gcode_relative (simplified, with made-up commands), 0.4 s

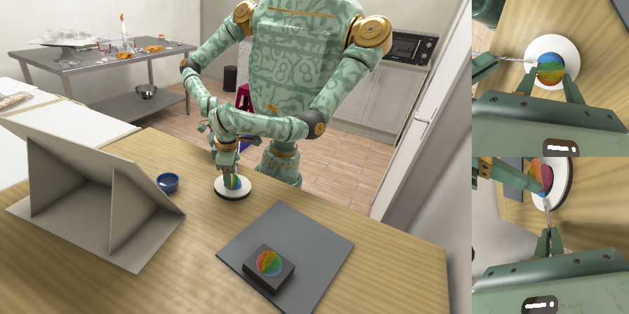R 353 5 45, 12 76 -64, 37 -63 -68, 6. L 453 71 51, -16 1 -99, 83 53 -13, 52. Base. Camera 967 501 554, -66 -53 -54, -66 75 7

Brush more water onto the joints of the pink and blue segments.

T1 G91 G1 X0.6 Y10.9 Z0.0 A0.0 B0.0 C0.0 S0.0
T2 G91 G1 X0.0 Y0.0 Z0.0 A0.0 B0.0 C0.0 S50.8
